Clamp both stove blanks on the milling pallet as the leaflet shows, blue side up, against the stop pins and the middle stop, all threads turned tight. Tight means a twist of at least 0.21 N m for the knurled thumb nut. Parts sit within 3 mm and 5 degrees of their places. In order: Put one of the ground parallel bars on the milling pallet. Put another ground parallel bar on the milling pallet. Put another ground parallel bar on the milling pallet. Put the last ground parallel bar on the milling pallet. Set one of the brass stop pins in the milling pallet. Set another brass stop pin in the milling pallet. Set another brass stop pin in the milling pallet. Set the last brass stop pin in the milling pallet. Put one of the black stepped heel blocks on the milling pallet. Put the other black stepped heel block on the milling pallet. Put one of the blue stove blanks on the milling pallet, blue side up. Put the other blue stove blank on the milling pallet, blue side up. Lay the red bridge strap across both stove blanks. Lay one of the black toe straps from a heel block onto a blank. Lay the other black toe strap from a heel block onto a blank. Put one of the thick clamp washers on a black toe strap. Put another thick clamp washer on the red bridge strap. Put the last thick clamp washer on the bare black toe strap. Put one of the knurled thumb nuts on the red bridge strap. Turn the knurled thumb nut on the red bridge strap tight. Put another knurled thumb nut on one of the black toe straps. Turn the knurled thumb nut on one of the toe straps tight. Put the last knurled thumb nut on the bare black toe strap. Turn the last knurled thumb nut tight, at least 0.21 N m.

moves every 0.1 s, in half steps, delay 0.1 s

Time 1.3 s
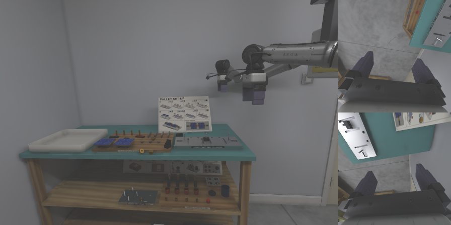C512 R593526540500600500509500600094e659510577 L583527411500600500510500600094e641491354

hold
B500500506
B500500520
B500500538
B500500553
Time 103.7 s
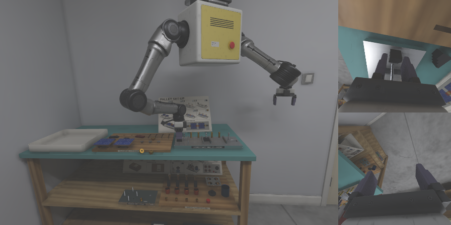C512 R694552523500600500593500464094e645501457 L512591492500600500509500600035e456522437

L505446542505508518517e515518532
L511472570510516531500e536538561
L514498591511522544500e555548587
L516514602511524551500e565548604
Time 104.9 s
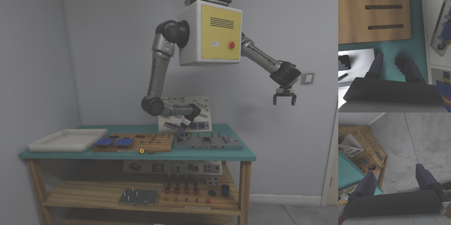C512 R694552523500600500593500464094e645501457 L516593523452586517534500594052e475534466

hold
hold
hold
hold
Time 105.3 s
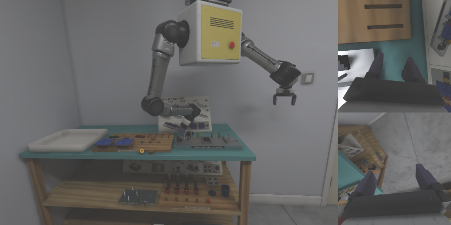C512 R694552523500600500593500464094e645501457 L516593523453586517534500594052e475534466

hold
hold
L512492503500502500500
L530486508
L560484519498504499500e542510528
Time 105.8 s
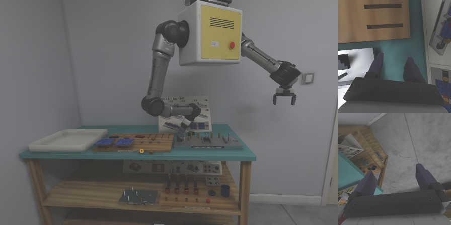C512 R694552523500600500593500464094e645501457 L518592523453586518535500594052e475534466

L579486526498504499500e561512538
L588490530500504500500e570510542
L583496527500504500500
L555510518
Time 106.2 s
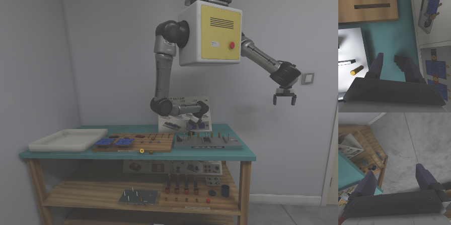C512 R694552523500600500593500464094e645501457 L534590528453587518537500593052e487536473

L525522510
L504520501
hold
hold
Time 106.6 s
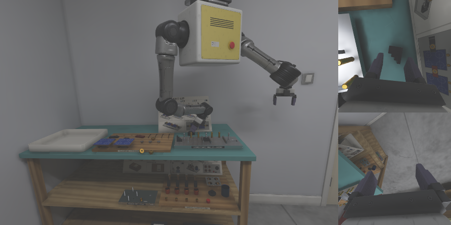C512 R694552523500600500593500464094e645501457 L539593530454587519538500593052e494537476

hold
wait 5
L495510504
L489520505
L487524505
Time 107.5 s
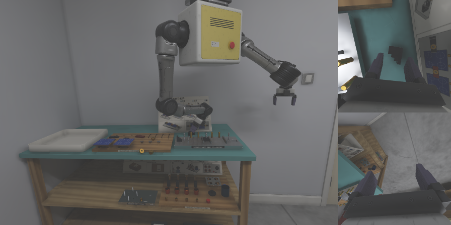C512 R694552523500600500593500464094e645501457 L538594531454587519538500593052e494537476

L488524504
L489524505
L489520505500500500460
L492514504500500500460
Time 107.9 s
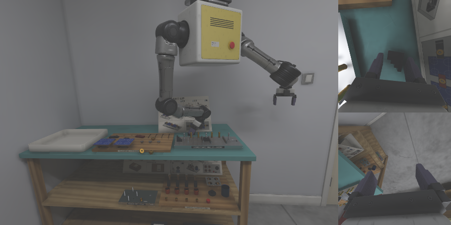C512 R694552523500600500593500464094e645501457 L536599531454587519538500593052e494537476

L496508502500500500460
hold
L500500500
L498500499500500500460
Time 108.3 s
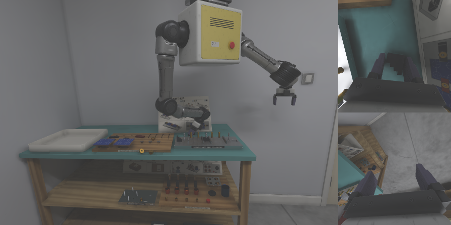C512 R694552523500600500593500464094e645501457 L535600532454587519538500593041e494537477

L498500499500500500464
hold
L500500500
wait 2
L500478500e489498505
L497456498498500499500
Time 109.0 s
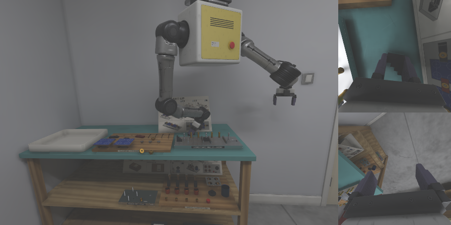C512 R694552523500600500593500464094e645501457 L535600532454587519538500593036e493537476

L484440494496502492500
L471438483487502484500
L456456473475502469500
L447478467466504453500e418486464
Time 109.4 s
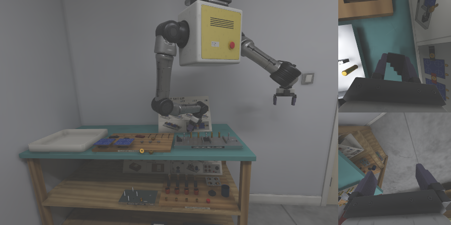C512 R694552523500600500593500464094e645501457 L532590530459590515539502592036e486536474

L439496462462506446500e409478460
L433500460461508443500e409472460
L434502458462508441500e415468458
L434502458465506441500e422466462
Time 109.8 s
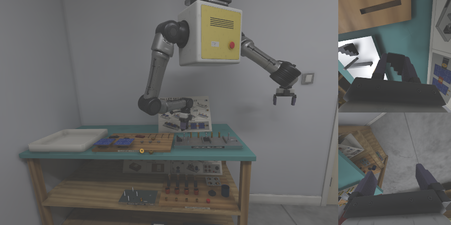C512 R694552523500600500593500464094e645501458 L520587523494599492545510589036e469532466

L432500457466506439500
L431498459468506437500
L430496460468504437500
L430496460469504436500
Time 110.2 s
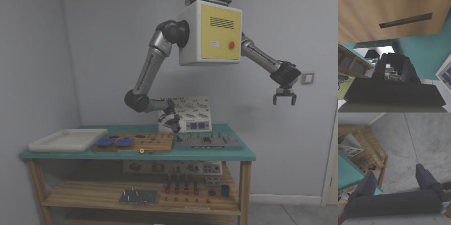C512 R694552523500600500593500464094e645501458 L507587514534589468554510584036e454525459

L432496461470502437500
L439500466475500440500
L457514478484500460500
L477526487492500483500
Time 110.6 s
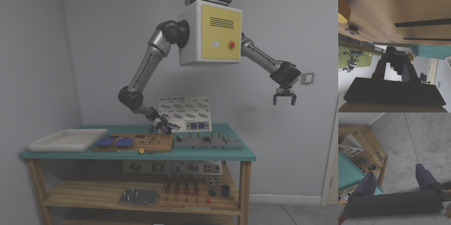C512 R694552523500600500593500464094e645501458 L493587506566557452558502581036e448522458

L495522497498502496500
hold
hold
hold
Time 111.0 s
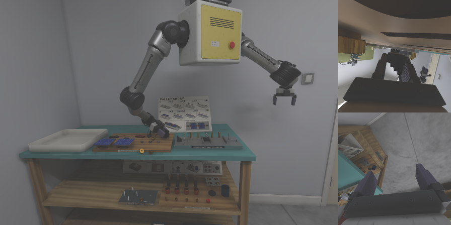C512 R694552523500600500593500464094e645501457 L490591505570550449559500581036e450523460

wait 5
L498500499
hold
L498504499498500499500
L498506499
L500508500
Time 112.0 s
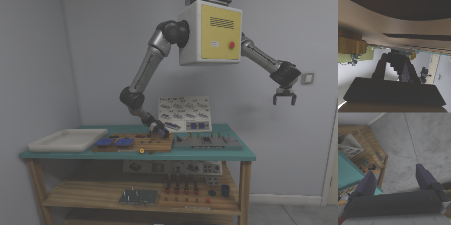C512 R694552523500600500593500464094e645501458 L490591504570550449559500581036e450523460

L500510500
L499510502
L499510502
L500510500
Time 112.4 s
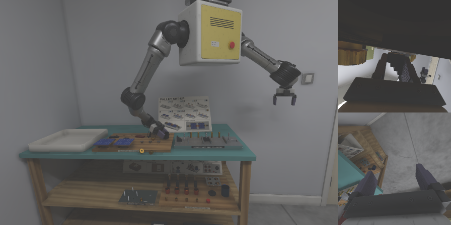C512 R694552523500600500593500464094e645501458 L490593504570550449559500581036e451523461

L500510500
L500508500
hold
L500500500
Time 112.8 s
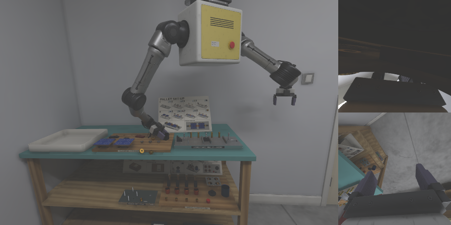C512 R694552523500600500593500464094e645501458 L490595504570549449559500581036e452524462

hold
hold
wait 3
L500500500500500500510
L500500500500500500509
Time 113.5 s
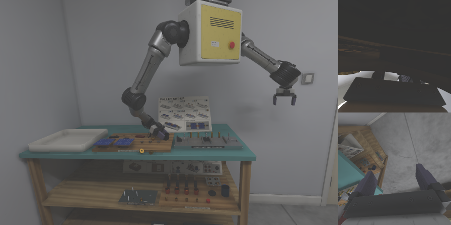C512 R694552523500600500593500464094e645501458 L490595504570550449559500581036e452524462

hold
hold
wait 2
L494496506
L483486515
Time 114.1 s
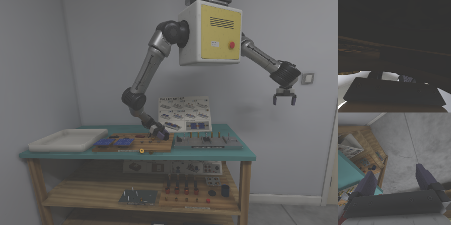C512 R694552523500600500593500464094e645501458 L490595504570550449559500581045e452524462

L472472520
L472456520
L482452512510504499500
L495468504531514501500
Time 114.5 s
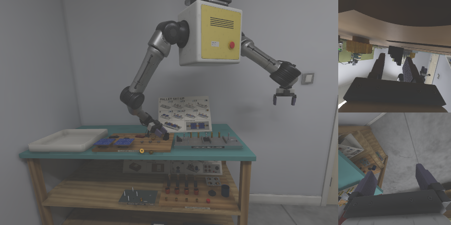C512 R694552523500600500593500464094e645501458 L486590508570550449559500581045e449522463

L504486498547524502497
L509494494551530503500
L508496496553534504500
L506498494553538507500
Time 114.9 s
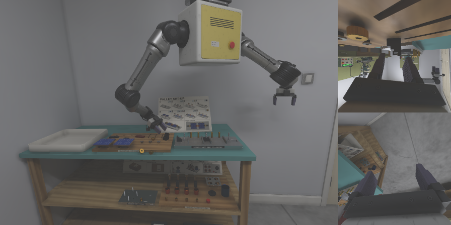C512 R694552523500600500593500464094e645501458 L486585508562564455570480569045e444519457

L506500494549540509500
L508498496548542511500
L508498496545544511500
L506498494543546512500
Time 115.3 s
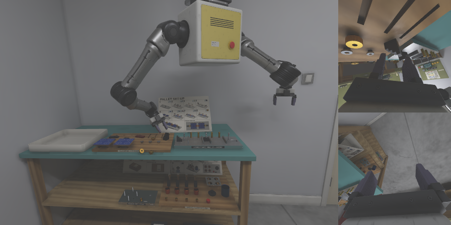C512 R694552523500600500593500464094e645501458 L487585507547582466587465536042e441515451

L507498497540548515500
L507496497539550517500
L506496494535550519500
L506496494533550520500
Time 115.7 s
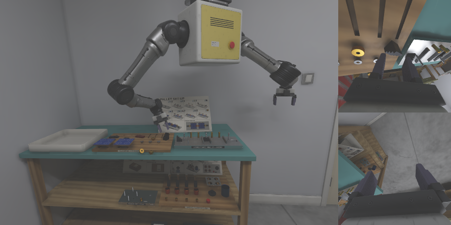C512 R694552523500600500593500464094e645501458 L488584506528594480595470494042e439513448

L505498496529552522500
L504498498528552523500
L503504499522544522500
L504514498513530516500
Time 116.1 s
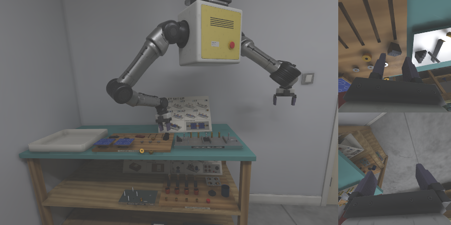C512 R694552523500600500593500464094e645501458 L489584505509599494589490455042e438512446

L506518499508518510500
L504512498
hold
hold
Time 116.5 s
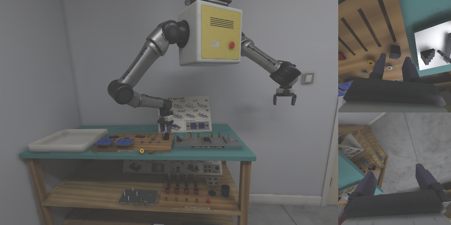C512 R694552523500600500593500464094e645501458 L490586505500600500581500442042e439513447

hold
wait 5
L498512499
L496524499
L497532498
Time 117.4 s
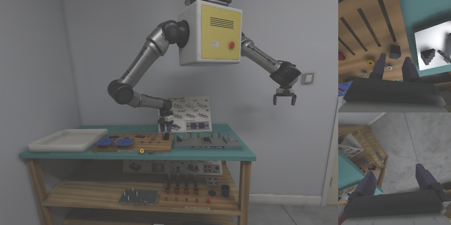C512 R694552523500600500593500464094e645501458 L490587505500600500581500442042e439513447

L500530500
L500530500
L500526500500500500460
L500518500500500500460
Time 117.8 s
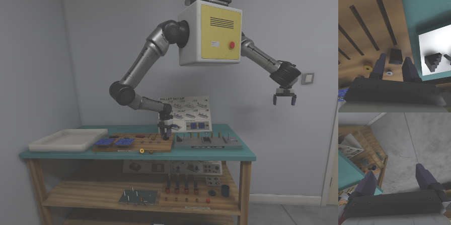C512 R694552523500600500593500464094e645501458 L490593505500600500581500442042e441515447

L500510500500500500460
hold
hold
L500500500500500500465
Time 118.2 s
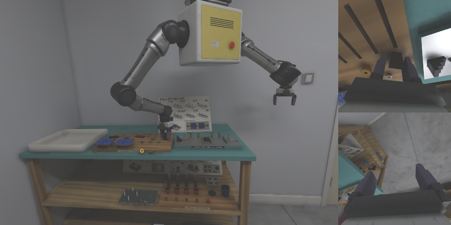C512 R694552523500600500593500464094e645501458 L490596505500600500581500442035e442515447

hold
hold
hold
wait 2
L500480500
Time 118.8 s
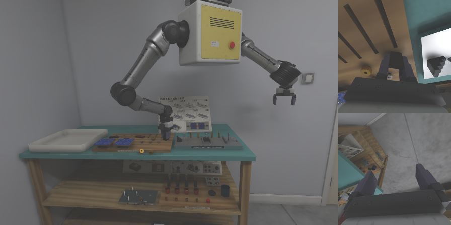C512 R694552523500600500593500464094e645501458 L490596505500600500581500442026e442515447

L503456499
L513424499500502500500
L532410495500506500500
L573426489500518500500e510512514
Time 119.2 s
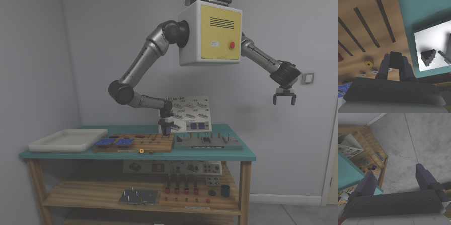C512 R694552523500600500593500464094e645501458 L491585504500600500581500441026e440513446

L607458480499532502500
L631482477500538500500
L635492475498540499500
L635496475498538499500
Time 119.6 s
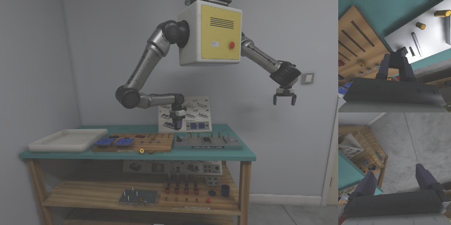C512 R694552523500600500593500464094e645501457 L513577500500600500566500425026e447519450

L634496477500538500500
L634494477500536500500
L633494474498538499500
L634494477498538499500
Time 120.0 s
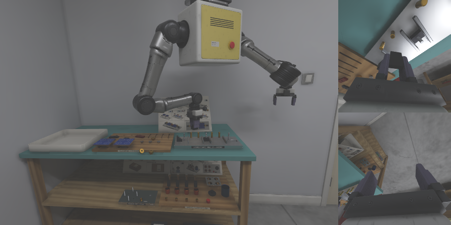C512 R694552523500600500593500464094e645501457 L540576495499600500544500410026e465530457

L632494476501538498500e604528543
L632494476501536498500e609520542
L632494476500536500500
L632494476498536499500
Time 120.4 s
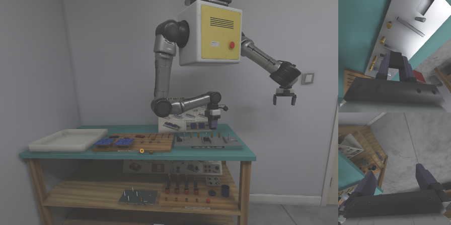C512 R694552523500600500593500464094e645501457 L567576490499600500519500402026e487537465

L628498478498536499500
L604516481498532499500
L579538486500524500500
L544560491501514498500
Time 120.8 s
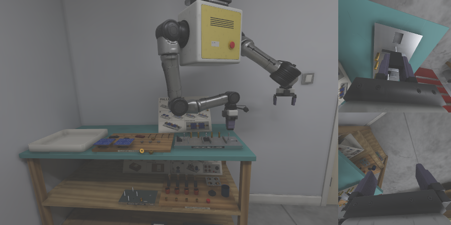C512 R695552523500600500593500464094e645501457 L591578486499600500495500400026e510537471

L521570495
L504566498
L498550499
L497526501
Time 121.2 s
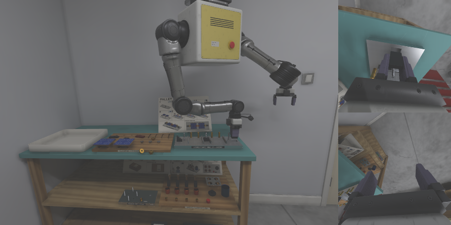C512 R694552523500600500593500464094e645501458 L596591485500600500490500400026e516536471

hold
hold
L500500500
hold
hold
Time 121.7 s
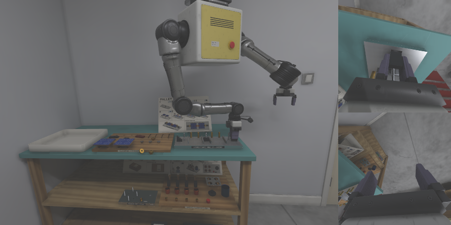C512 R694552523500600500593500464094e645501458 L596593485500600500491500400026e516536471

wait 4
L499500497
hold
L499502497
L498504499
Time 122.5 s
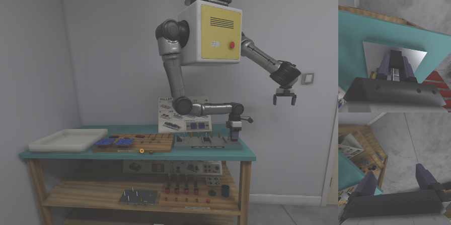C512 R694552523500600500593500464094e645501458 L596593484500600500491500400026e516536471

L498506499
L500508500
L502510501
L500512500
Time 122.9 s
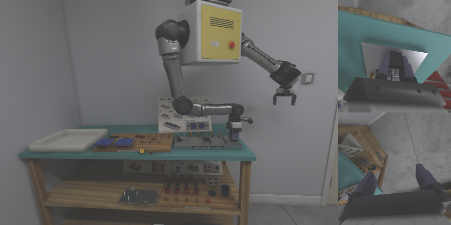C512 R694552523500600500593500464094e645501458 L596595484500600500491500400026e516536471

L500510500
L500508500
hold
hold
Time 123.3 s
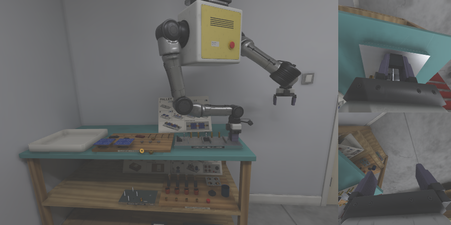C512 R694552523500600500593500464094e645501458 L596597484500600500491500400026e516536471

L500500500499500502510
L500500500499500502509
hold
hold
L500498500
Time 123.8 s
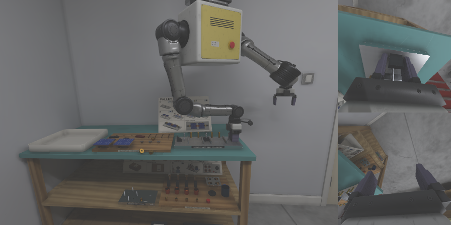C512 R694552523500600500593500464094e645501458 L596597484499600500491499400035e517536471

L500482500
L500460500
L497440501e488502507
L489430498501500498500e481502507
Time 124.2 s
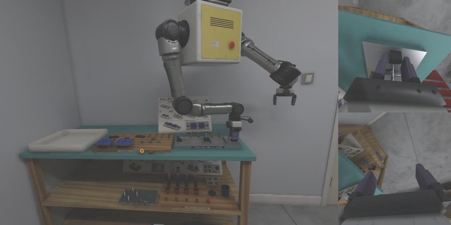C512 R694552523500600500593500464094e645501458 L596592484499600500491500400035e516536471

L459432497508500498500
L421442492516500498489
L386466491522500500500
L371486491524500500500
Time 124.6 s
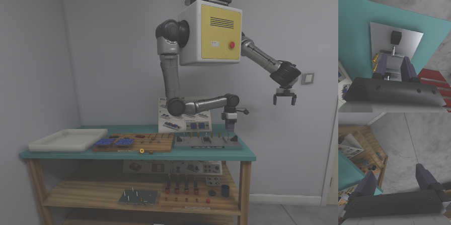C512 R694552523500600500593500464094e645501458 L585579483501600507491507401035e506537471

L365498489527500499500
L364500488527500499500e358476482
L364500488527500499500e359466480
L365500489526500498500e363454475
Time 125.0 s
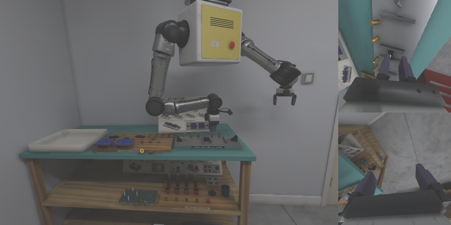C512 R694552523500600500593500464094e645501458 L558578481502597525491525404024e479535467

L366498487526500498500e365442467
L365494486526500498500e371428462
L366488487526500498500e378416435
L366484487527500499500e388404420
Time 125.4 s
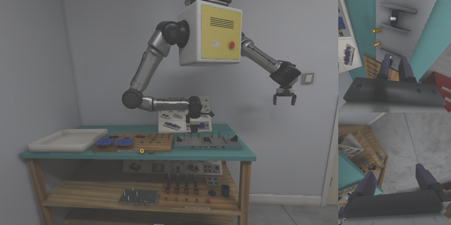C512 R694552523500600500593500464094e645501458 L530577479504591542492542410024e451523461

L366480487527500499500e399390406
L368476488527500499500e412382412
L366472487526500498500
L366470487526500498500
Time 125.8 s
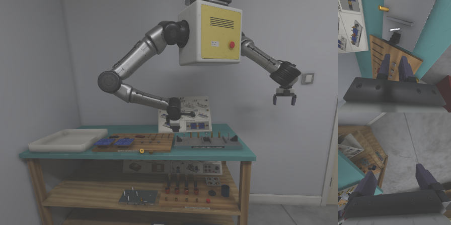C512 R694552523500600500593500464094e645501458 L503572477505581558492559419024e430502443

L365468489527500499500
L366468487527500499500
L366466487527500496500
L366466487527500496500
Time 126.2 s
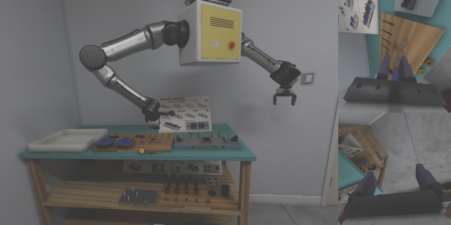C512 R694552523500600500593500464094e645501458 L475565474506569572493573432024e419476431

L367466486527500499500
L368468488527500499500
L369470487526500498500
L368472488527500496500
